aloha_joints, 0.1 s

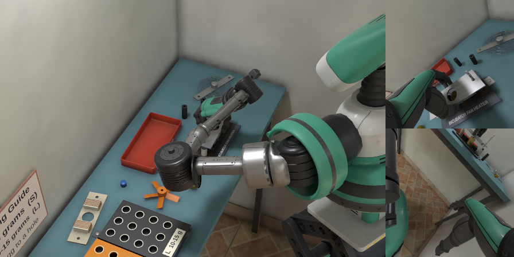R joints -41 43 3 136 43 -45 -24, 262 -200 693, 0 0 -100, 71 71 0, 96, tips 15 -12 123, 21 106 124, 4 106 125, -12 107 122, -28 104 102. L joints 76 47 -79 124 37 -102 100, 471 145 867, 1 0 -100, -87 -50 -1, 48, tips 15 -16 125, 23 -79 125, 7 -79 125, -10 -40 58, -21 -39 53. Torso joints 215. Base. Camera -554 938 2123, 59 -41 -70, -57 -82 0
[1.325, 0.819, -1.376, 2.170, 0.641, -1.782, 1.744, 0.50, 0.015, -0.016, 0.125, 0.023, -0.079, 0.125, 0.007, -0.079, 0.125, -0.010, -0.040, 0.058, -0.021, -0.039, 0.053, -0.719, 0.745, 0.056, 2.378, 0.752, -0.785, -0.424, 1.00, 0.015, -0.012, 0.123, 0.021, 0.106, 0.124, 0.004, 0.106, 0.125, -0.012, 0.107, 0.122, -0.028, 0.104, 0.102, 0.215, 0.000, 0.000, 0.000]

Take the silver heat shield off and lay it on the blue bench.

[1.381, 0.820, -1.343, 2.185, 0.712, -1.826, 1.727, 0.34, 0.018, -0.054, 0.113, 0.022, -0.059, 0.121, 0.006, -0.058, 0.119, -0.010, -0.041, 0.057, -0.021, -0.040, 0.052, -0.716, 0.744, 0.052, 2.374, 0.751, -0.783, -0.425, 1.00, 0.015, -0.012, 0.123, 0.021, 0.106, 0.124, 0.004, 0.106, 0.125, -0.013, 0.107, 0.122, -0.028, 0.104, 0.102, 0.216, 0.000, 0.000, 0.000]
